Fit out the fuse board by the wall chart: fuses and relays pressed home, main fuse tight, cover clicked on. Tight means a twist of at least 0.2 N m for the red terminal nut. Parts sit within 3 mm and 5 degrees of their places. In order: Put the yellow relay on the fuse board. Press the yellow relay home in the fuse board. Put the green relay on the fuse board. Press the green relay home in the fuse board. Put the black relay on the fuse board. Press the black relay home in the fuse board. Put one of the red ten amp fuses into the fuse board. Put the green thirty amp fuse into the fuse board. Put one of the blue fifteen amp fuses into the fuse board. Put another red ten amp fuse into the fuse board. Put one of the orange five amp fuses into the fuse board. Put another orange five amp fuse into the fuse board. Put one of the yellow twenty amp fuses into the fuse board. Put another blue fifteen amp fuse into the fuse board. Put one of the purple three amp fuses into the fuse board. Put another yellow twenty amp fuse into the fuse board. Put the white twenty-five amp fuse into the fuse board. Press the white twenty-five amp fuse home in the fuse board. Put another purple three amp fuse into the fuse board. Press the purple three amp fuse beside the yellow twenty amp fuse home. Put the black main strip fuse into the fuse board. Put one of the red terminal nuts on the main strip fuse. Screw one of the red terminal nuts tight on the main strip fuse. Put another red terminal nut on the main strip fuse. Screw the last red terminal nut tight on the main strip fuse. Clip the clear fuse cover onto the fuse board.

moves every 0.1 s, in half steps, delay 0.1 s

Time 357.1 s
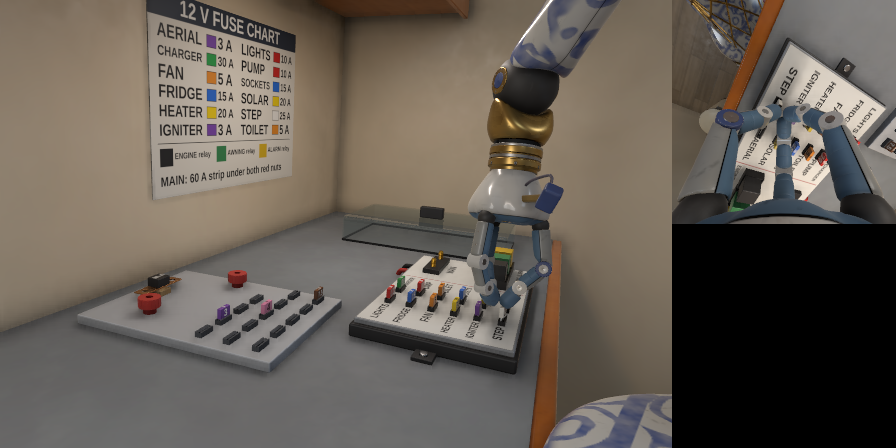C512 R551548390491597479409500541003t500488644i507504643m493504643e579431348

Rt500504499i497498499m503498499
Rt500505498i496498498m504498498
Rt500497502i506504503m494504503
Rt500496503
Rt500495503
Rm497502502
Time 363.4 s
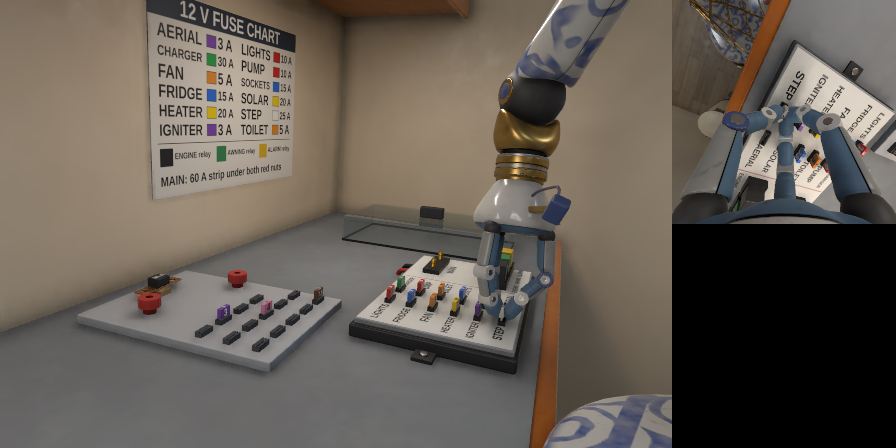C512 R553551389490597479409500541000t500491646i505506645m496505644e579432349

hold
hold
hold
hold
hold
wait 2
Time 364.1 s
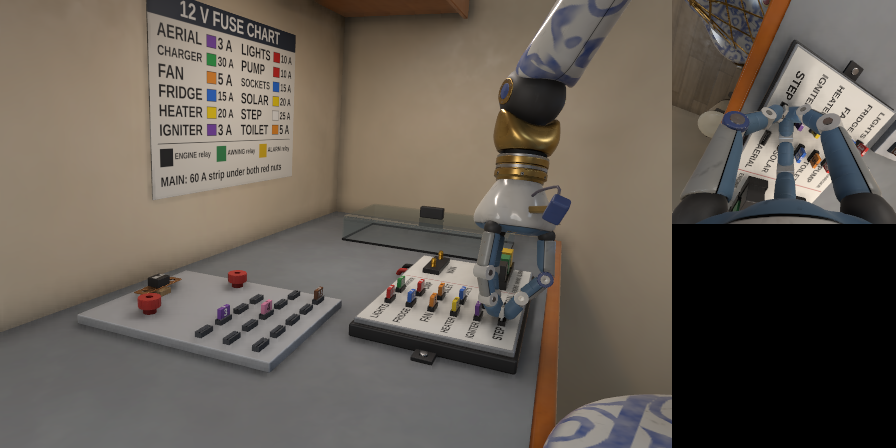C512 R553551389490597479409500541000t500491646i506506645m496505644e579432349

hold
hold
hold
hold
hold
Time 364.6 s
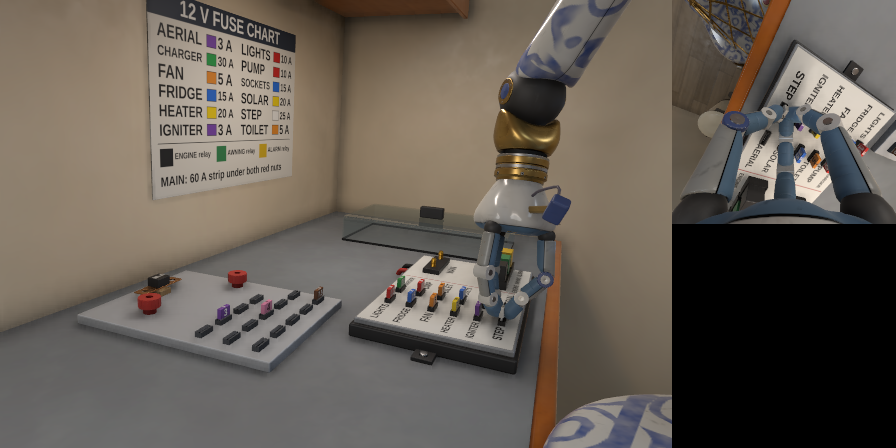C512 R553551389490597479409500541000t500491646i506506645m496505644e579432349

hold
hold
hold
hold
hold
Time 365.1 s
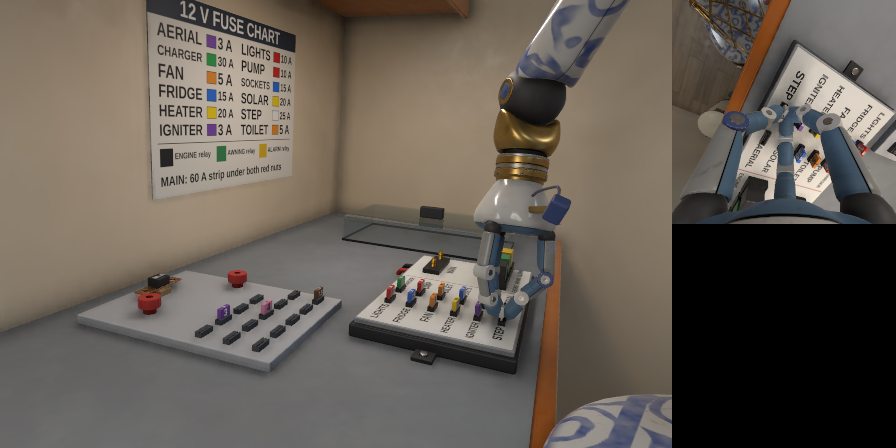C512 R553551389490597479409500541000t500491646i506506645m496505644e579432349

hold
hold
hold
hold
hold
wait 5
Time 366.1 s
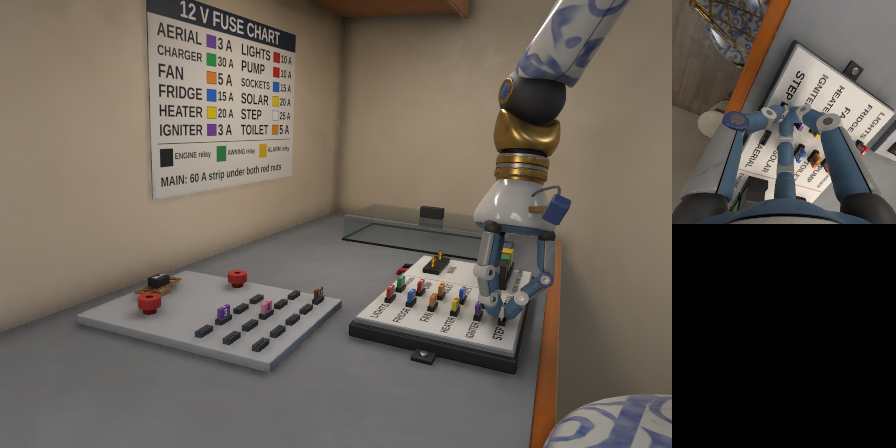C512 R553551389490597479409500541000t500491646i506506645m496505644e579432349

hold
hold
hold
hold
hold
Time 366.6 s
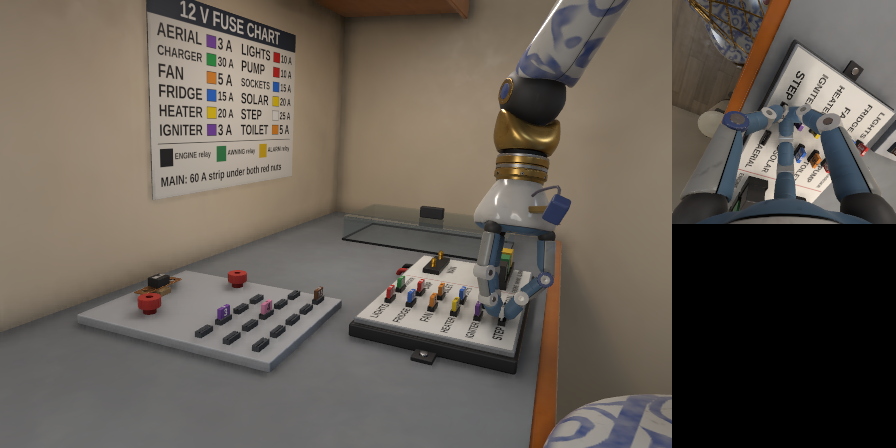C512 R553551389490597479409500541000t500491646i506506645m496505644e579432349

R508490518502500500500
hold
hold
hold
hold
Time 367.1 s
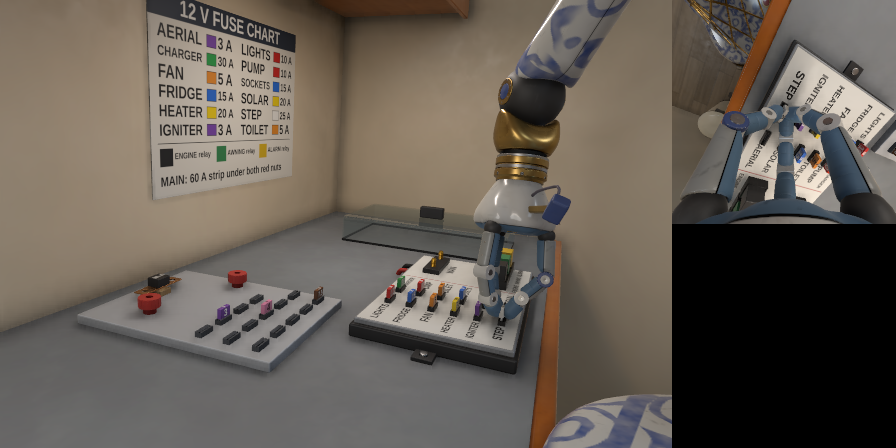C512 R553551389490597478409500541000t500491646i506506645m497505644e579432350

hold
hold
hold
hold
hold
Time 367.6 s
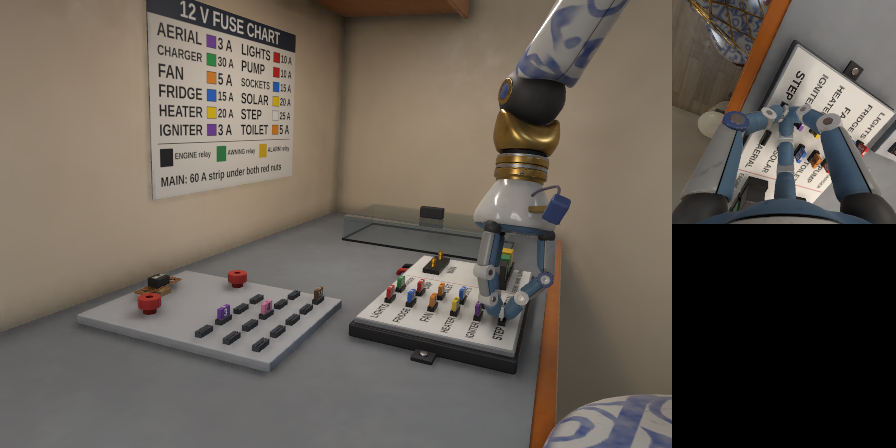C512 R553551389490597478409500541000t500491646i506506645m497505644e579432350

hold
hold
hold
hold
hold
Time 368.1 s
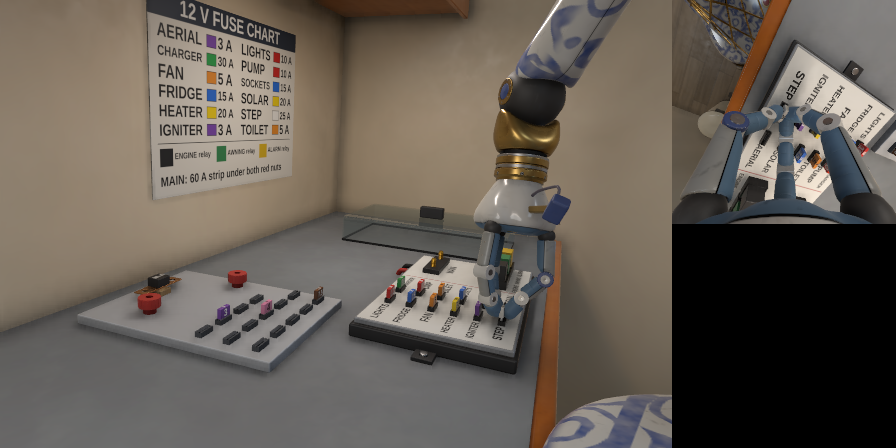C512 R553551389490597478409500541000t500491646i506506645m497505644e579432350

hold
hold
hold
hold
hold
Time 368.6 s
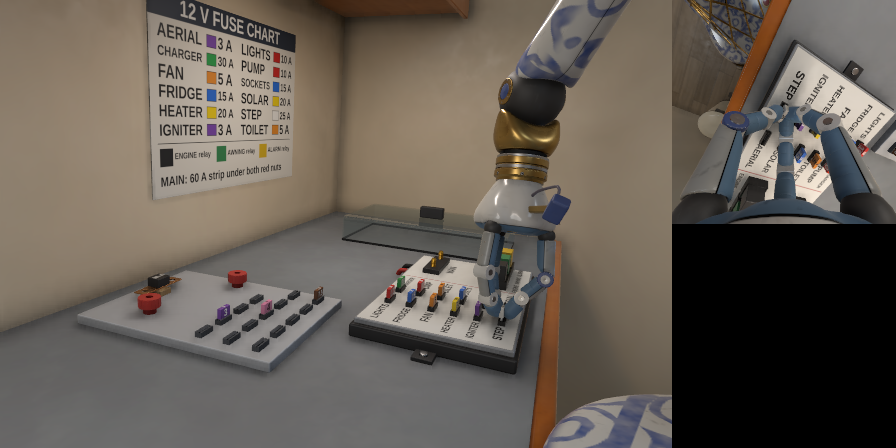C512 R553551389490597478409500541000t500491646i506506645m497505644e579432350

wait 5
R508488520
hold
hold
hold
hold
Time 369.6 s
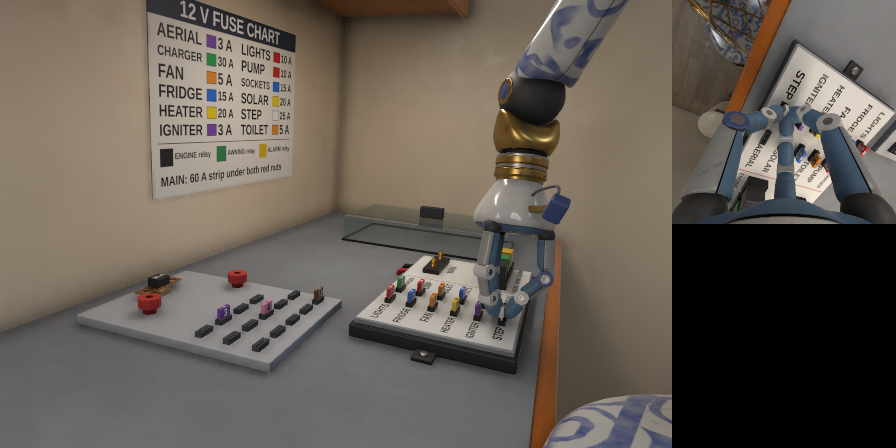C512 R553551389490597478409500541000t500491646i506506645m497505644e579432350

hold
hold
hold
hold
hold
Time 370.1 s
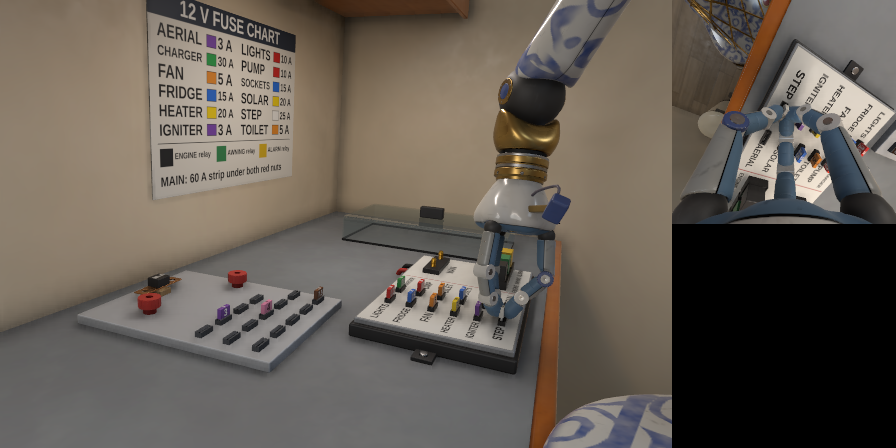C512 R553551389490597478409500541000t500491646i506506645m497505644e579432350

hold
Ri462476455
hold
hold
hold
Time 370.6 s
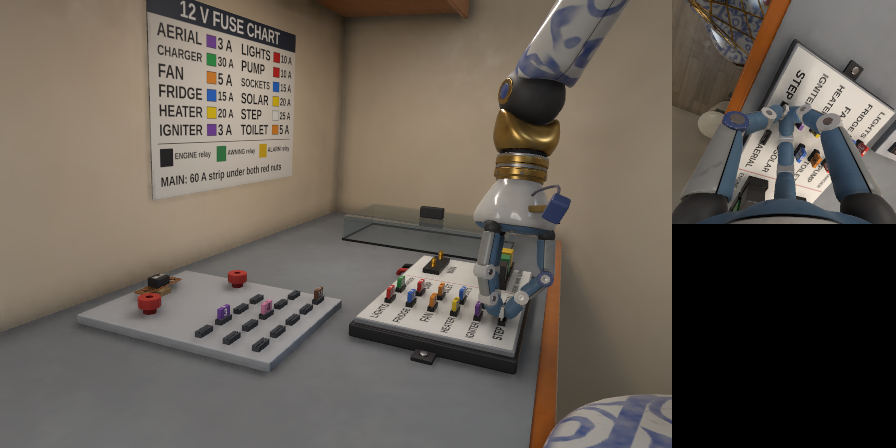C512 R553551389490597478409500541000t500491646i506506645m497505644e579432350

hold
hold
hold
hold
hold
hold
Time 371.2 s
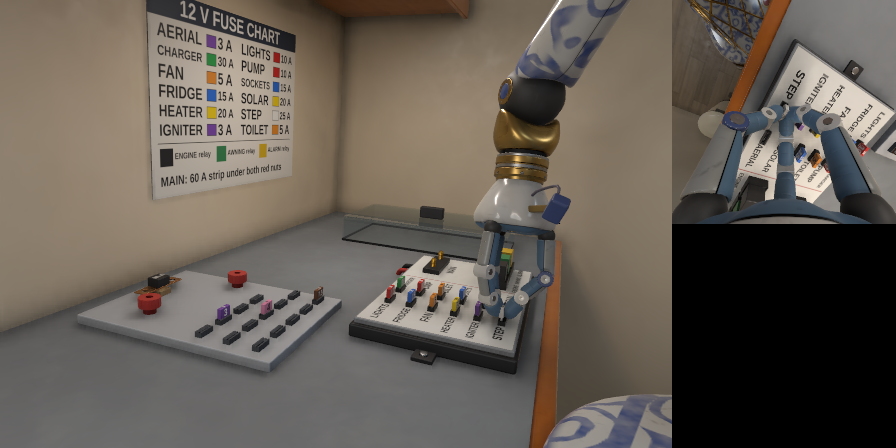C512 R553551389490597478409500541000t500491646i506506645m497505644e579432350

hold
hold
hold
hold
hold
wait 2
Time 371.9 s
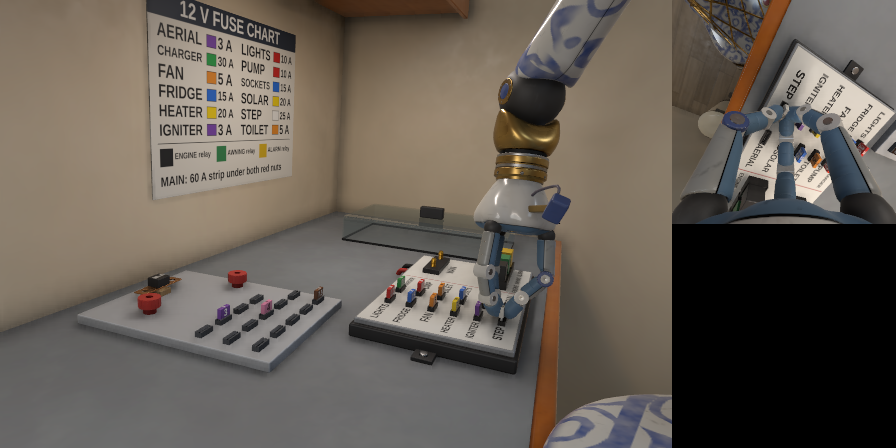C512 R553551389490597478409500541000t500491646i506506645m497505644e579432350

hold
hold
hold
hold
hold
hold
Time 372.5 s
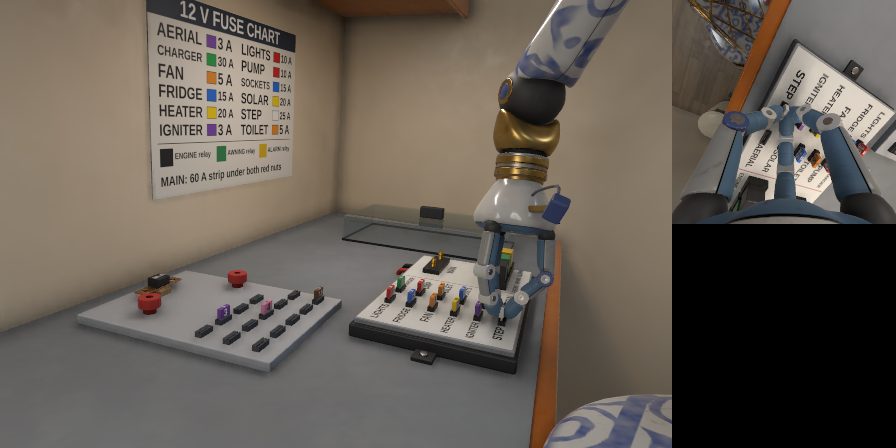C512 R553551389490597478409500541000t500491646i506506645m497505644e579432350

hold
R506488518502500500500
hold
hold
hold
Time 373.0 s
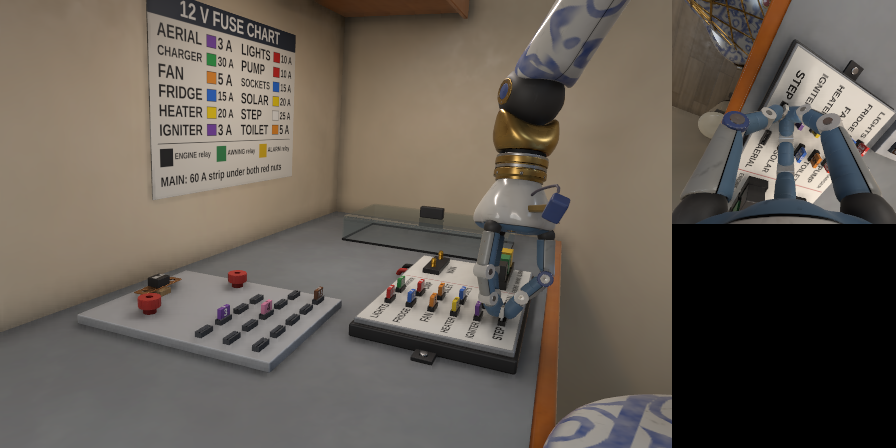C512 R553551389490597478409500541000t500491646i506506645m497505644e579432350

hold
hold
hold
hold
hold
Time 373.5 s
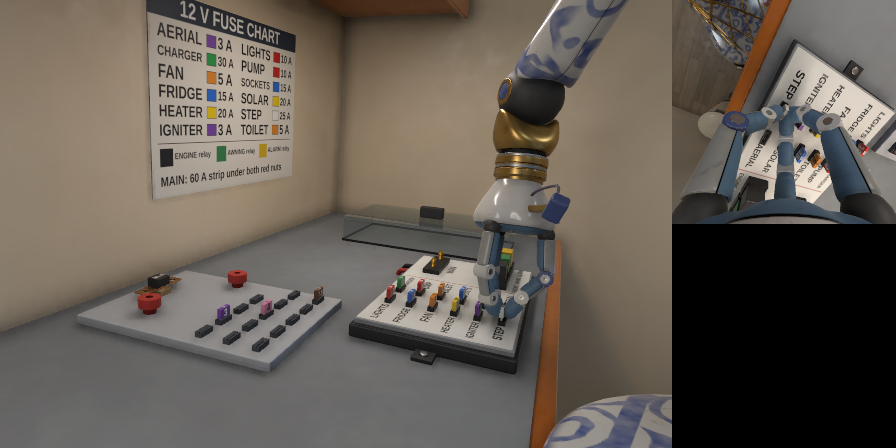C512 R553551389490597478409500541000t500491646i506506645m497505644e579432350

hold
hold
hold
hold
hold
hold
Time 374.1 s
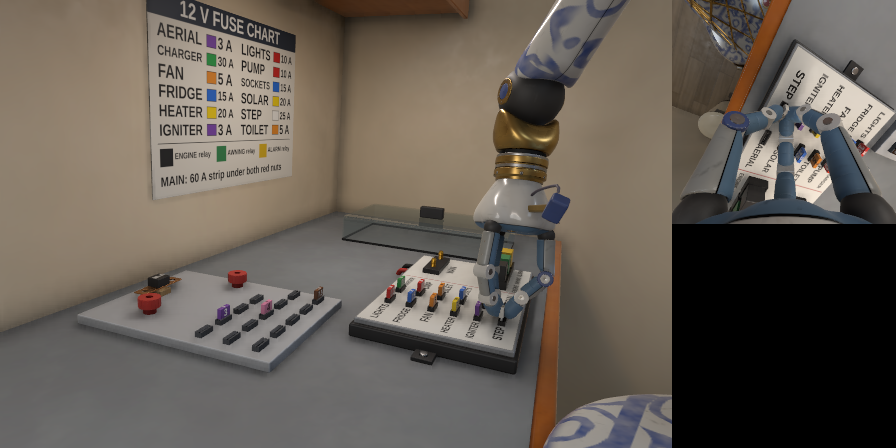C512 R553551389490597478409500541000t500491646i506506645m497505644e579432350

hold
hold
hold
hold
hold
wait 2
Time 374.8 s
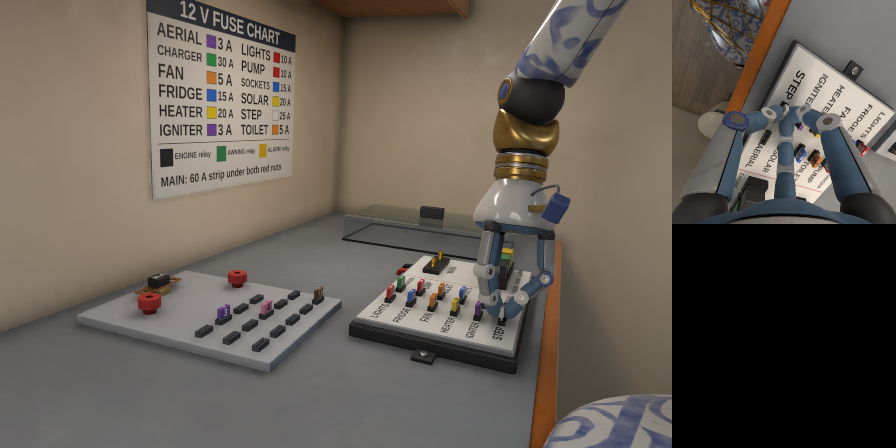C512 R553551389490597478409500541000t500491646i506506645m497505644e579432350

hold
R508490518
hold
R508488520
hold
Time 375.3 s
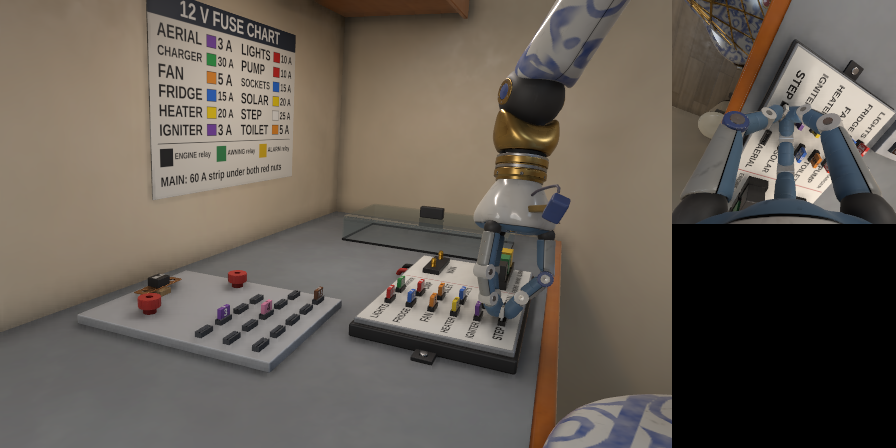C512 R553551389490597478409500541000t500491646i506506645m497505644e579432350

hold
hold
hold
hold
hold
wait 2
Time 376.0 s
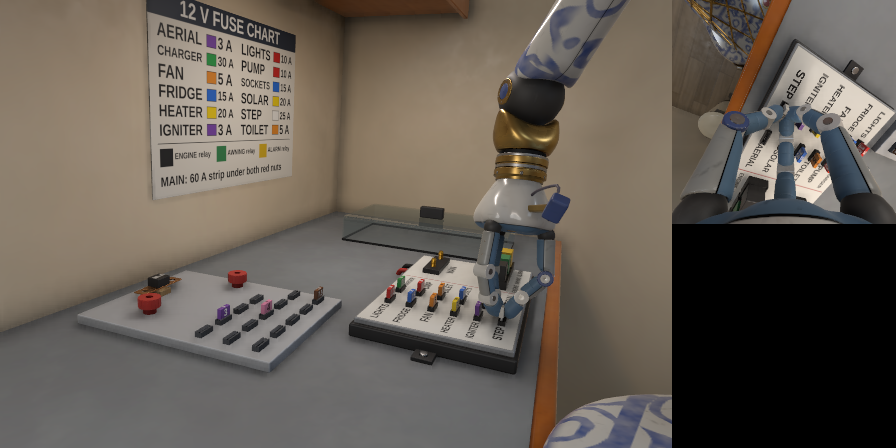C512 R553551389490597478409500541000t500491646i506506645m497505644e579432350

hold
hold
hold
hold
hold
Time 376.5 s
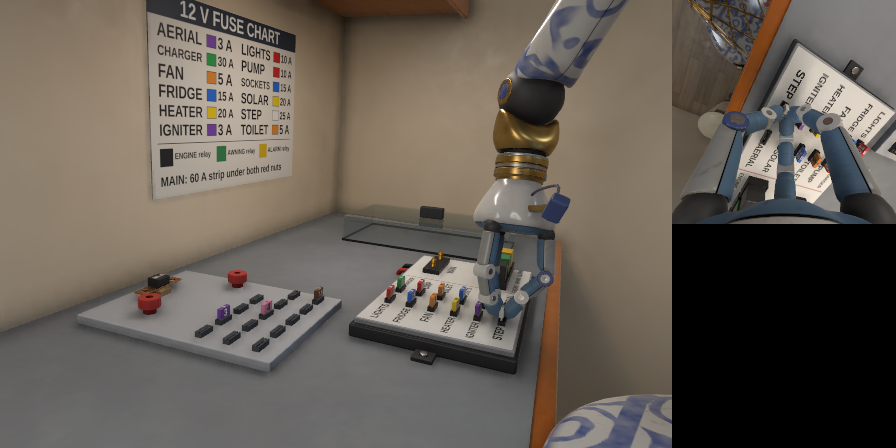C512 R553551389490597478409500541000t500491646i506506645m497505644e579432350

hold
hold
hold
hold
hold
hold
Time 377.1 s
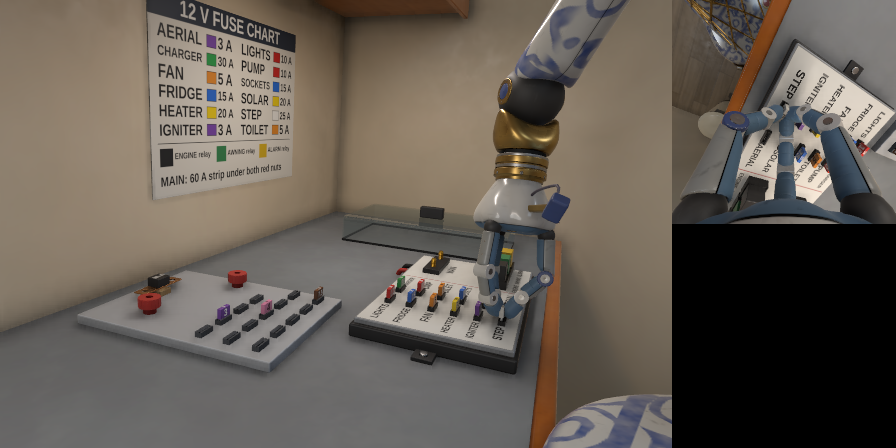C512 R553551389490597478409500541000t500491646i506506645m497505644e579432350

hold
hold
hold
hold
hold
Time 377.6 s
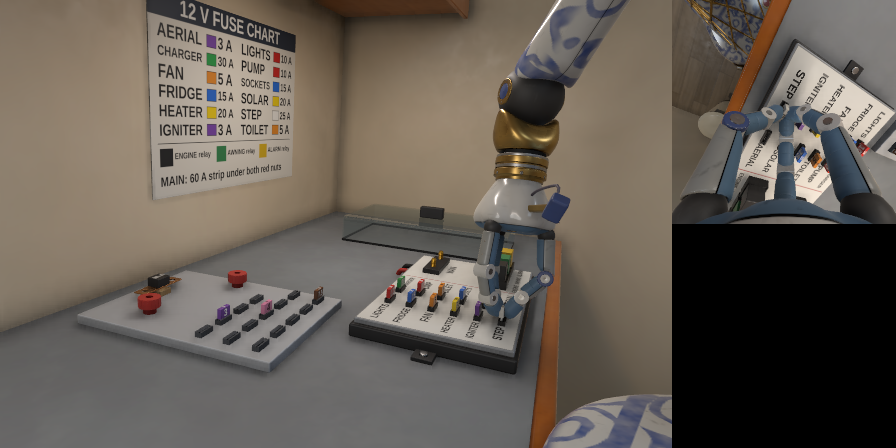C512 R553551389490597478409500541000t500491646i506506645m497505644e579432350

hold
hold
hold
hold
hold
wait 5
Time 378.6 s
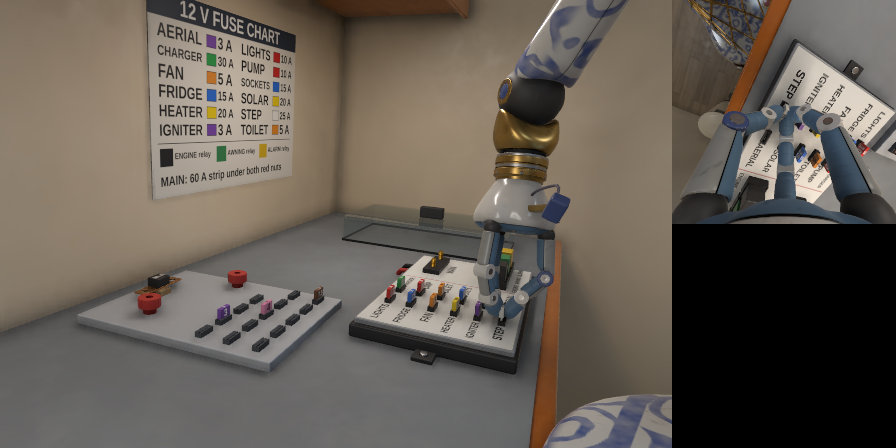C512 R553551389490597478409500541000t500491646i506506645m497505644e579432350

hold
hold
hold
hold
hold
hold
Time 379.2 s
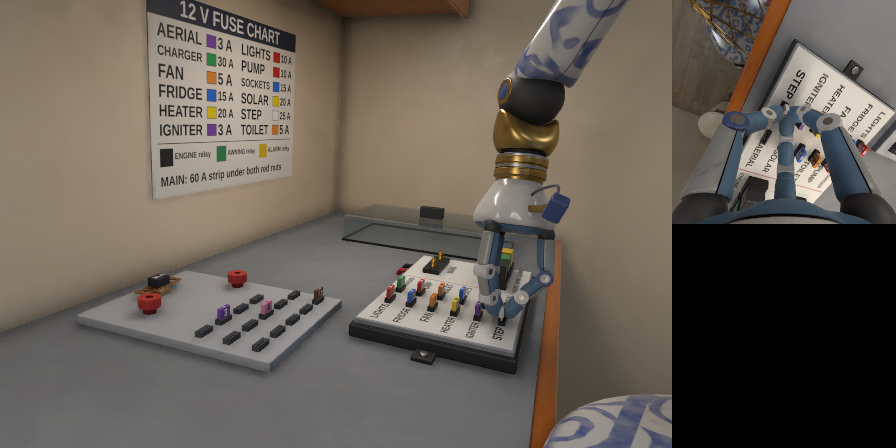C512 R553551389490597478409500541000t500491646i506506645m497505644e579432350

hold
hold
hold
hold
hold
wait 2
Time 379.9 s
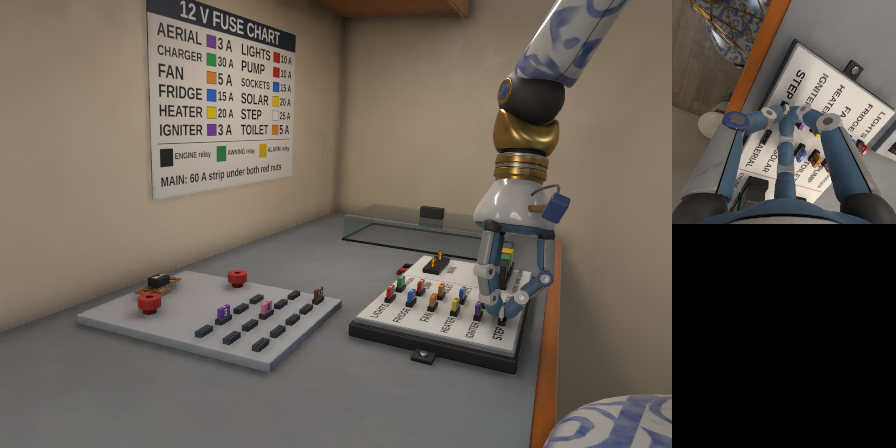C512 R553551389490597478409500541000t500491646i506506645m497505644e579432350

hold
hold
hold
hold
hold
hold
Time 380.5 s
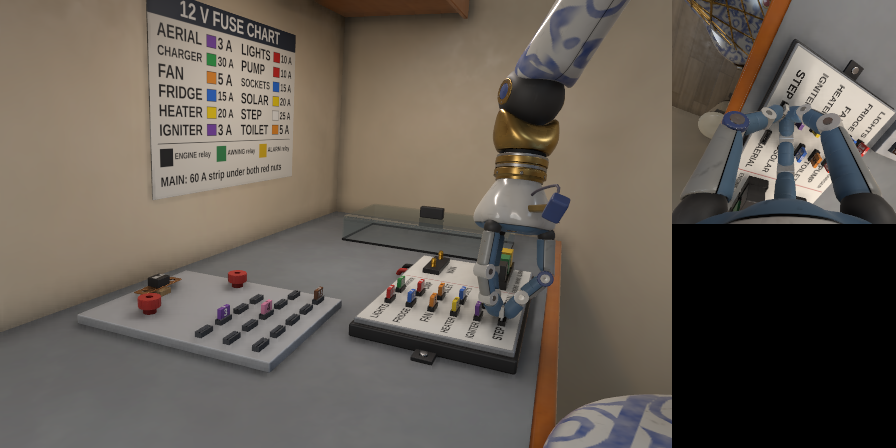C512 R553551389490597478409500541000t500491646i506506645m497505644e579432350

R508490518502500502500
hold
hold
hold
R508488520
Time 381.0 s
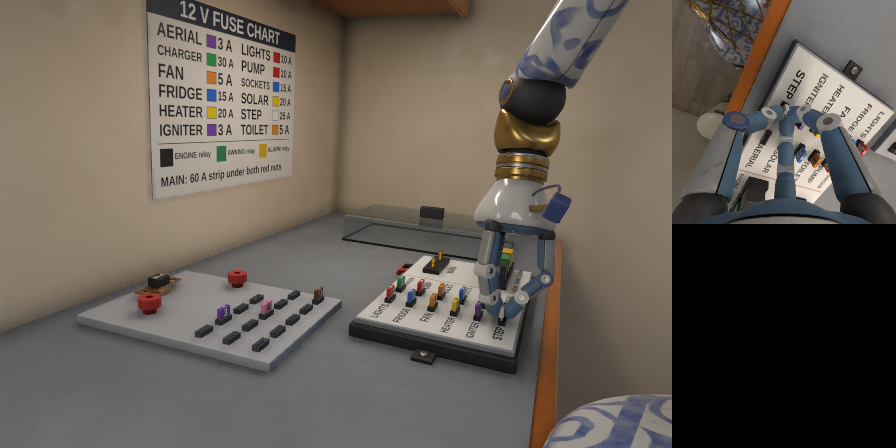C512 R553551389489597477409500541000t500491646i506506645m497505644e579432350

hold
hold
hold
hold
hold
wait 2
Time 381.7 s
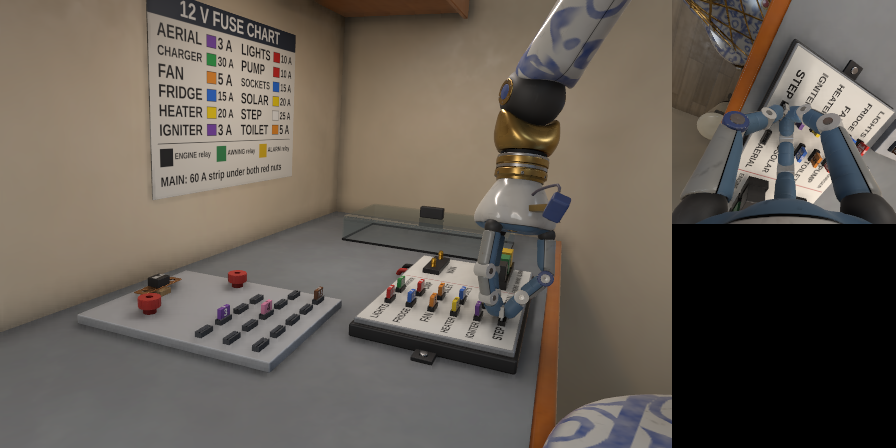C512 R553551389489597477409500541000t500491646i506506645m497505644e579432350

hold
hold
hold
hold
hold
hold
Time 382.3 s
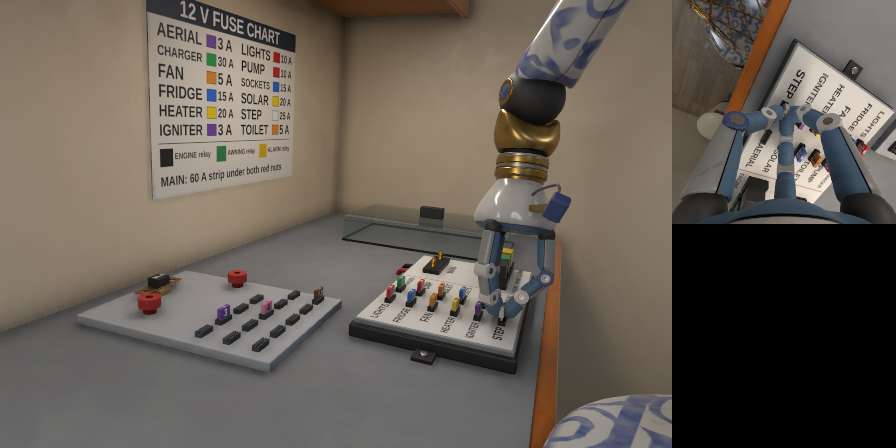C512 R553551389489597477409500541000t500491646i506506645m497505644e579432350

hold
hold
hold
hold
hold
hold
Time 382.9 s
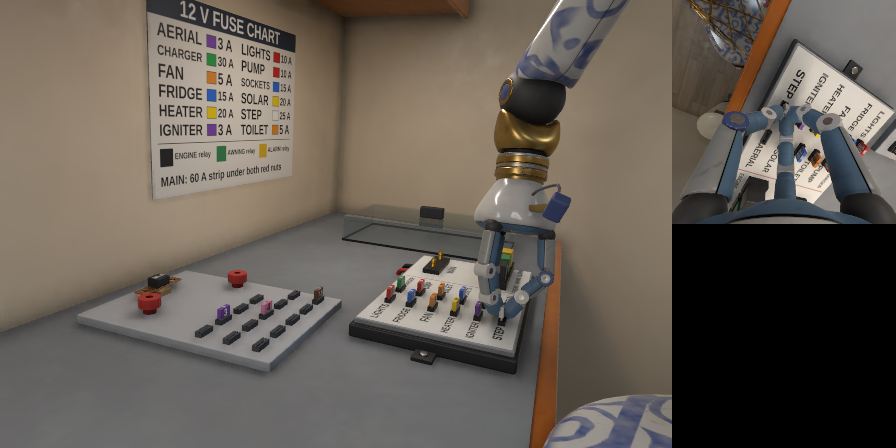C512 R553551389489597477409500541000t500491646i506506645m497505644e579432350

hold
hold
hold
hold
hold
hold
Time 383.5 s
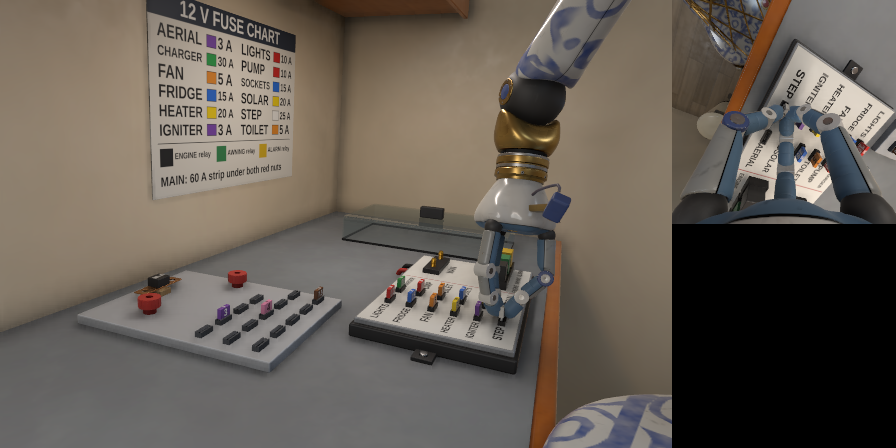C512 R553551389489597477409500541000t500491646i506506645m497505644e579432350

hold
hold
hold
hold
hold
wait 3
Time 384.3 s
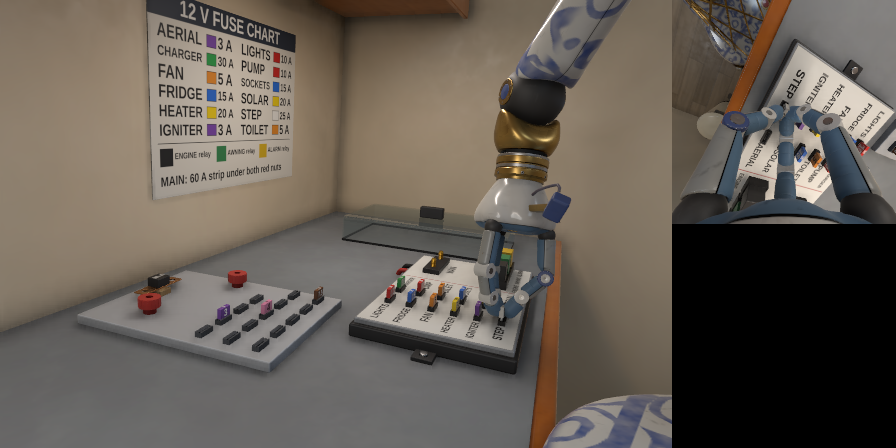C512 R553551389489597477409500541000t500491646i506506645m497505644e579432350

hold
hold
hold
hold
hold
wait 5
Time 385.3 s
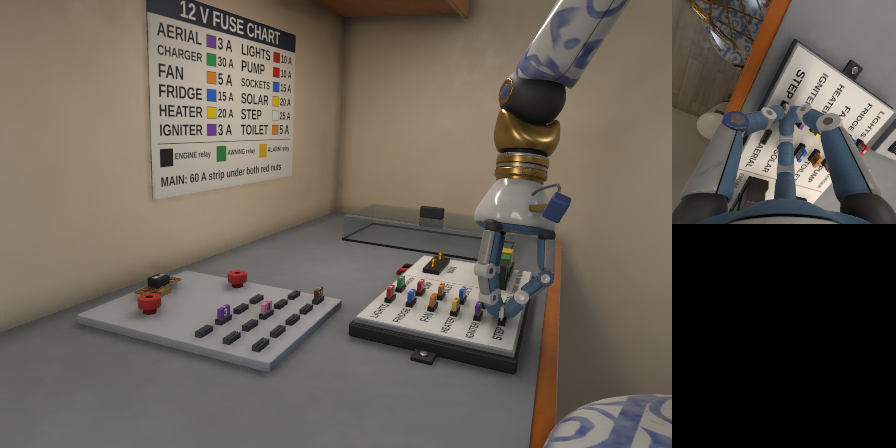C512 R553551389489597477409500541000t500491646i506506645m497505644e579432350

hold
hold
hold
hold
hold
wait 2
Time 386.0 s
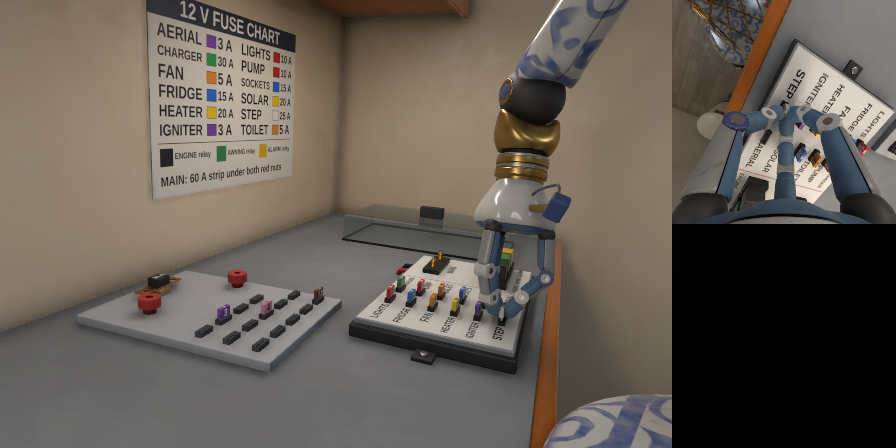C512 R553551389489597477409500541000t500491646i506506645m497505644e579432350

hold
hold
hold
hold
hold
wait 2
